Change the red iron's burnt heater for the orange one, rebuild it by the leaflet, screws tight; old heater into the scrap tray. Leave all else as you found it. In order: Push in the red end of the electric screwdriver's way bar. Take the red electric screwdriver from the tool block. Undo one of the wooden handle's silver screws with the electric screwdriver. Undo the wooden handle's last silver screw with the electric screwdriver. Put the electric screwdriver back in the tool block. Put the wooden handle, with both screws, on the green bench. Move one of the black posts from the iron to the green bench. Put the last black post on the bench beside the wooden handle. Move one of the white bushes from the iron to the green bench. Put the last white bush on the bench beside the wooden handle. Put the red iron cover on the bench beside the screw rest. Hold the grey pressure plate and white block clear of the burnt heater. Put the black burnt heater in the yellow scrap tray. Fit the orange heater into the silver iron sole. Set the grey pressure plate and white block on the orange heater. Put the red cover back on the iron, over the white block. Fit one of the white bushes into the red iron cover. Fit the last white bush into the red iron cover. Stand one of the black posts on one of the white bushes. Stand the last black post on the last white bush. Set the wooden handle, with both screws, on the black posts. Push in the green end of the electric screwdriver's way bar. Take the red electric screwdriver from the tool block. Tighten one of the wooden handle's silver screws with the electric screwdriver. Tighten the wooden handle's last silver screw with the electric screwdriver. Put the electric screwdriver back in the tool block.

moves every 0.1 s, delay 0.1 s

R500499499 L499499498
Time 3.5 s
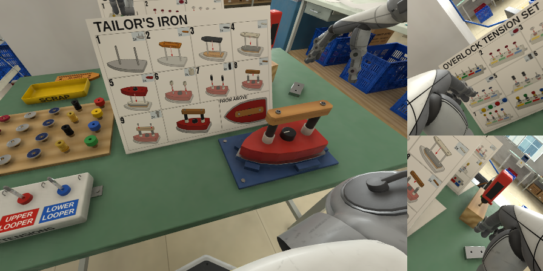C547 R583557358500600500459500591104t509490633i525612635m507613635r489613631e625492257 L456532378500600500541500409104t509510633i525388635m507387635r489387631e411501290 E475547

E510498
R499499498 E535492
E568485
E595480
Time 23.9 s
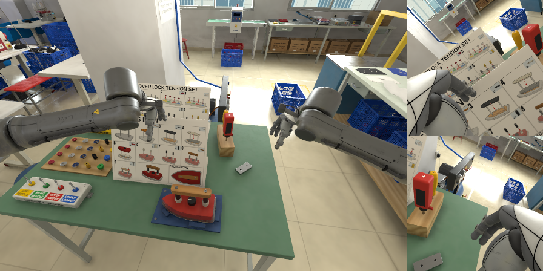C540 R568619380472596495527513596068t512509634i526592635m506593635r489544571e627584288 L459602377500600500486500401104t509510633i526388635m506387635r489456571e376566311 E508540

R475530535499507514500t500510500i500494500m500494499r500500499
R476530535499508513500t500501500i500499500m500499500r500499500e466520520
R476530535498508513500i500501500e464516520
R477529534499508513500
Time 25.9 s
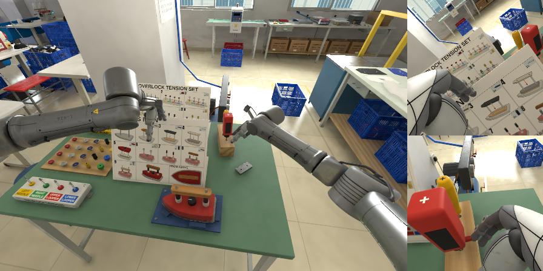C540 R539644411436577498536532587062t512512634i525590635m506590635r489544571e594597305 L459601377500600500486500401104t509510633i526388635m506387635r489456571e377566311 E508540

R500498499
R510496499
R518494499
R521491500501498498500
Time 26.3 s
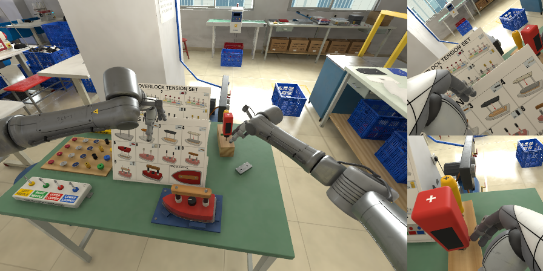C540 R540643411436577498536532588062t512512634i526589635m506590635r489544571e596597304 L459601377500600500486500401104t509510633i526388635m506387635r489456571e377566311 E508540

R518487501502496496500
R510482503503494492500
R502480504503491488500
R497478504504490487500
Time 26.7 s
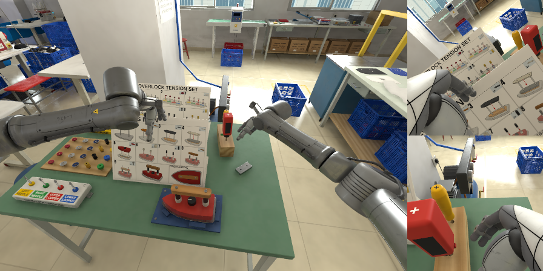C540 R546638412443582496532526591062t512512634i526589635m506590635r489544571e597591307 L459601377500600500486500401104t509510633i526388635m506387635r489456571e376566311 E508540

R497477504504490487500e493477513
R498477504504490486500
R498477504505490486500
R498478504504490486500
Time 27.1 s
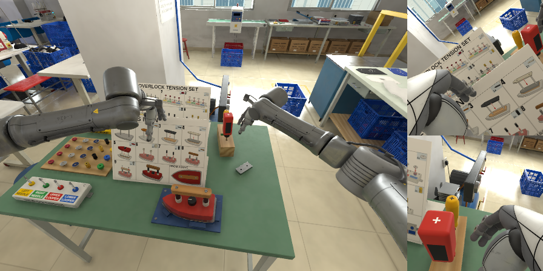C540 R545629415462592494522515596062t512512634i526589635m506590635r489544571e596582311 L459601376500600500486500401104t509510633i526388635m506387635r489456571e377566311 E508540

R498477504504489486500
R498478504504489486500
R498482504505490487500
R498489505504491488500
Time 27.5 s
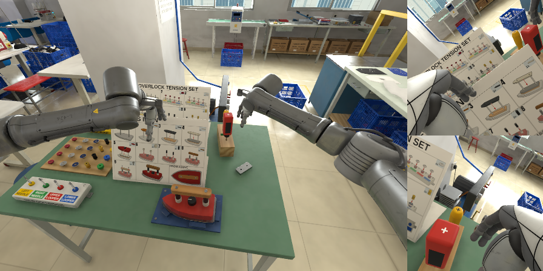C540 R545621417481598495510507599062t512512634i526589635m506590635r489544571e593576313 L459601376500600500486500401104t509510633i526388635m506387635r489456571e377566311 E508540

R498495505504492490500
R499501504503494492500
R500502502502496495500
R501502500501498497500
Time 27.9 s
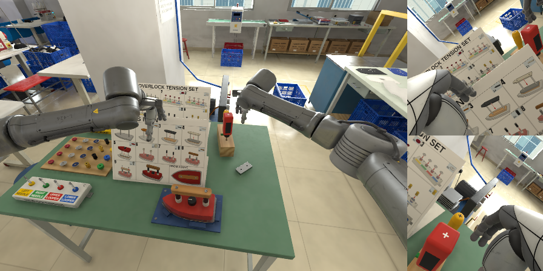C540 R545619420497600499499501600062t512512634i526589635m506590635r489544571e590573316 L459601376500600500486500401104t509510633i526388635m506387635r489456571e377566311 E508540

hold
hold
hold
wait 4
R492503497 L495505495t501495501i500504501m500504500
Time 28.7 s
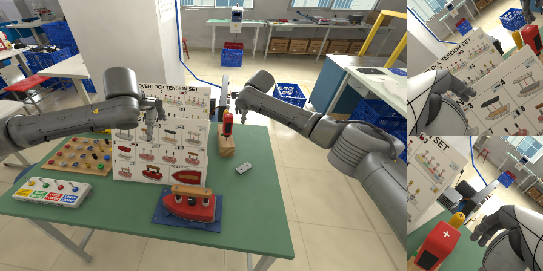C540 R545619420499600500497500600062t512512634i526589635m506590635r489544571e589573316 L459601376500600500486500401104t509510633i526388635m506387635r489456571e377566311 E508540

R483508497500500499500 L489511492t501491501i500508501m500507500
R475511498500499498500 L481518489t502489500i500510500m500510500
R471511498500499498500t500502500i500498500m500498500 L476523486t502490500i500509499m500510500
R475509498t501505500i500495500m500495500 L473527483t502491500i500509500m500510500
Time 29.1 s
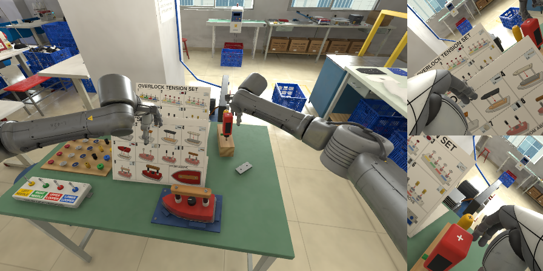C540 R537623420501600500496500600062t512512634i526589635m506590635r489544571e581575317 L453608373500600500486500401085t510499634i526398636m506397635r489456571e370568303 E508540

R483505498500500499500i500495500e481498504 L473528482t502491500i500509500m500510500
R493501498t501504500i500495500m500495500e489497502 L476525484t502490500i500510500m500510500
Rt501504500i500495500m500495500 L480521486t502489500i500511500m500511500
Rt501504500i500495500m500495500 L485516490t502490500i500511500m500511500
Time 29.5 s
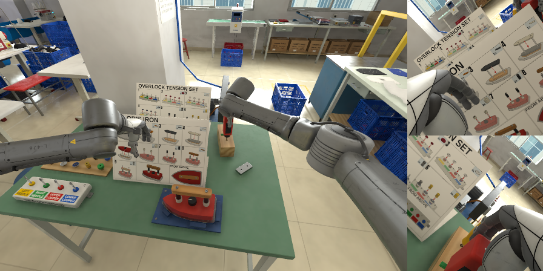C540 R531626420502600499496501600050t513517634i526583635m506584635r489544571e578575318 L442619367500600500486500401060t512487634i526411635m506410635r489456571e362569291 E508540

Rt501504500i500495500m500495500 L489511493t500498500i500505500m500505500
Rt501504500i500496500m500495500 L495505496t500498500i500504500m500504500
Ri500496500m500495500 L499501498500500500500t500498500
Rt500499500i500501500m500495500 Lt501483497i499510498m500509498r500500498
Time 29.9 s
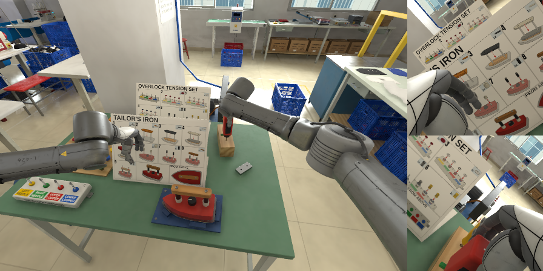C540 R531626420502600499496501600040t514521634i526578635m506578635r489544571e578575318 L438624365500600500486500401046t513481634i526419636m506418635r489456571e360569288 E508540

Rt501516497i499493499m500493498r500500499 Lt500499500i500500499m500501500r500501500
Rt503534490i498485496m500486494r500500497 Li500497500
Rt505546482i498478493m500480491r500500497 Lt499507501r500500501
Rt505544482r500500497
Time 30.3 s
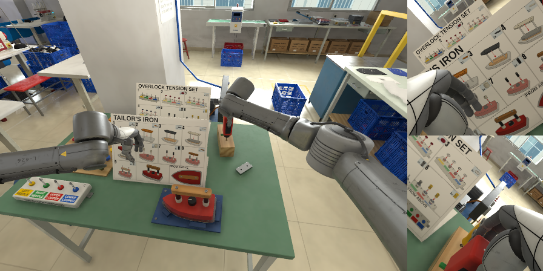C540 R531626420502600499496501600036t514523634i525576635m507576635r489544569e578575318 L438624365500600500486500401041t514478634i525420635m506421635r489457571e360569288 E508540

Rt505545482i497477493m499477491r500500497
Rt505544482i497477493r500500497
Rt505544482r500501497
Rt505544482r500501497
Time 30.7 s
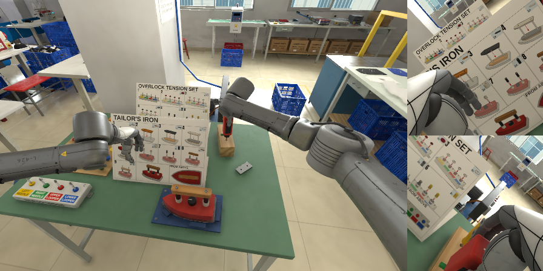C540 R531626420502600499496501600036t514524634i526576635m508576635r489544565e578575318 L438624365500600500486500401042t514479634i525420635m506420635r489457571e360569288 E508540

R500497498t505544482m498477490r500501497
R500489498t505544482r500501497
R501478498t505544482
R501467498t505545482r500501498
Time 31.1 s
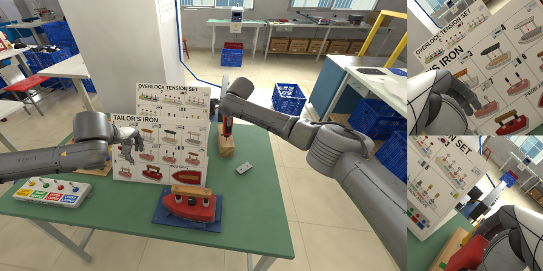C540 R530625420502600499496501600036t514524634i526576635m507576635r489545562e578575318 L438624365500600500486500401042t514479634i525420635m506420635r489457571e360569288 E508540

R501462497t505545482
R501461497t505545482
R500464495t505545482
R498466488t505545482e504483502
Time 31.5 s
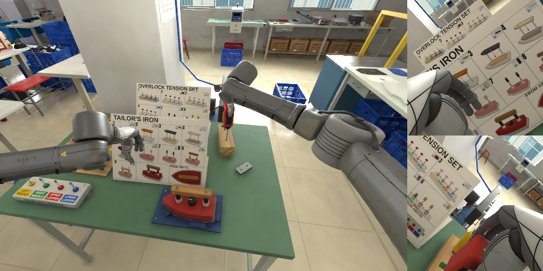C540 R531611420502600500496501600036t514524634i526576635m507576635r489546560e579568319 L438624365500600500486500401042t514479634i525420635m506420635r489457571e360569288 E508540

R495466480500501500500t505545481e510482500
R492464471t505545481e512484499
R491462464499502500500t505545482
R490462461499502500500t505544482
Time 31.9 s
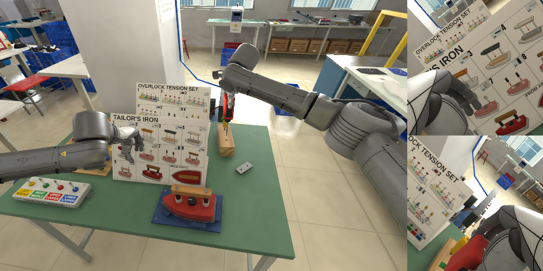C540 R527594410502600500498500600036t514524634i526576635m507576635r489546560e587559318 L438624365500600500486500401042t514479634i525420635m506420635r489457571e360569288 E508540

R489463461499502501500t505545482
R488463462499502500500t505545482
R488463462499502500500t505545482
R488463462t505545481e501481500
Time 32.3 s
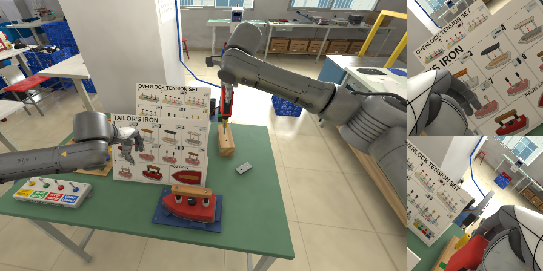C540 R523581397502600500501500600036t514524634i526576635m507576635r489546560e590555318 L438624365500600500486500401042t514479634i525420635m506420635r489457571e360569288 E508540

R488464462499502500500t505545481e499478500
R485468462499502500500t505545482
R481473461499502500500t505545482
R475480461499502500500t505545482e490473501
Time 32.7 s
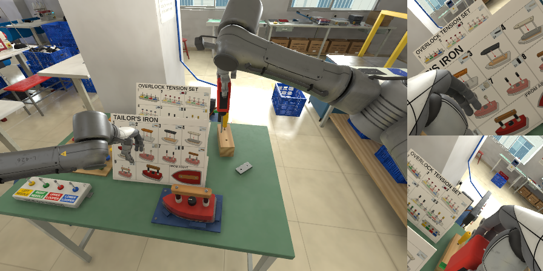C540 R516565379501600500504499600036t514524634i526576635m507576635r489546560e590546318 L438623365500600500486500401042t514479634i525420635m506420635r489457571e360569288 E508540

R471487462499502500500t505545481e492461498 L500499498
R468492461t505545481e486460498
R466496460499502500500t505545482e480466499
R464498461t505545482e476466498
